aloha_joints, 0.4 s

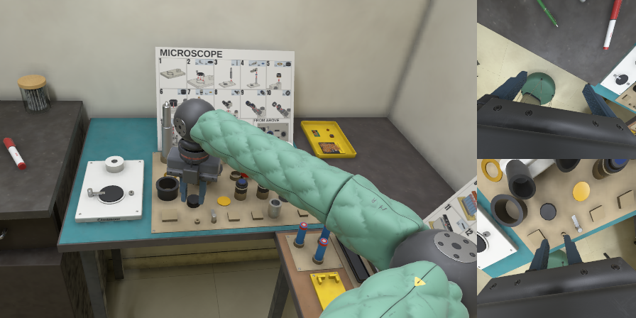R joints 89 53 -92 103 89 -87 53, 785 -288 68, 1 0 -100, -4 -100 0, 30. L joints 90 53 -71 117 -82 106 -86, 671 237 255, 0 0 -100, 50 -87 0, 110. Torso joints 563. Camera 117 -381 680, 81 0 -59, 7 -99 10
[1.571, 0.927, -1.245, 2.037, -1.430, 1.854, -1.493, 1.00, 1.561, 0.918, -1.606, 1.799, 1.545, -1.517, 0.918, 0.27, 0.563]

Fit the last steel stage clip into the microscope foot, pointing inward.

[1.575, 0.925, -1.244, 2.034, -1.426, 1.858, -1.493, 1.00, 1.570, 0.983, -1.630, 1.789, 1.553, -1.509, 0.585, 0.27, 0.559]
